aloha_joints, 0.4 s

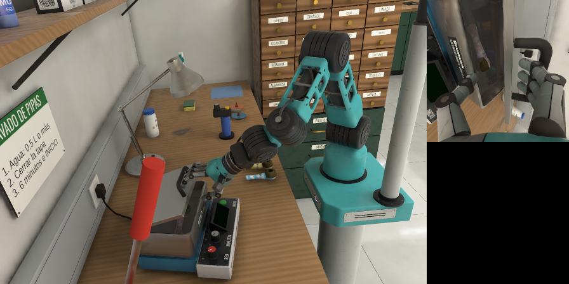R joints -46 30 106 41 8 37, 539 255 196, 76 -15 -63, 62 -11 78, 57, tips 0 -37 122, 19 35 123, 0 35 123, -19 35 123. Camera 468 985 740, 1 -88 -48, -100 4 -9
[-0.809, 0.515, 1.853, 0.722, 0.140, 0.643, 0.54, 0.000, -0.037, 0.122, 0.019, 0.035, 0.123, 0.000, 0.035, 0.123, -0.019, 0.035, 0.123]

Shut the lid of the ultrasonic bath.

[-0.870, 0.570, 1.967, 0.801, -0.010, 0.795, 0.54, 0.000, -0.037, 0.122, 0.019, 0.036, 0.123, 0.000, 0.036, 0.123, -0.019, 0.035, 0.123]
